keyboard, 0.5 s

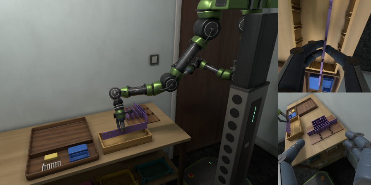R 304 511 1547, -87 48 -13, -4 19 98, 90, tips 0 -54 145, 12 53 147, -12 53 147. L -128 696 1062, 0 99 11, 41 10 -90, 0, tips 0 8 145, 12 -8 146, -12 -9 146. Base. Camera 1592, -1 39 92, 100 2 0

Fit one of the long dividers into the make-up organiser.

L> d1 f11
